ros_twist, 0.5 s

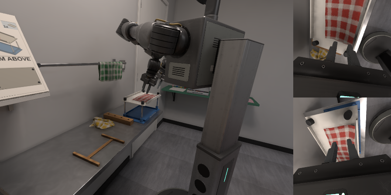R 564 -151 237, 20 27 -94, -83 -46 -31, 28. L 455 46 237, 34 3 -94, -83 -46 -31, 28. Base. Camera -382 667 487, 76 -58 -28, -59 -81 7

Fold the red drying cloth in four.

right_twist: {linear: {x: 0.003, y: 0.002, z: 0.010}, angular: {x: 0.00, y: 0.00, z: 0.00}}
right_gripper: {position: 0.031}
left_twist: {linear: {x: 0.003, y: 0.002, z: 0.010}, angular: {x: 0.00, y: 0.00, z: 0.00}}
left_gripper: {position: 0.031}
cmd_vel: {linear: {x: 0.000, y: 0.000}, angular: {z: 0.000}}
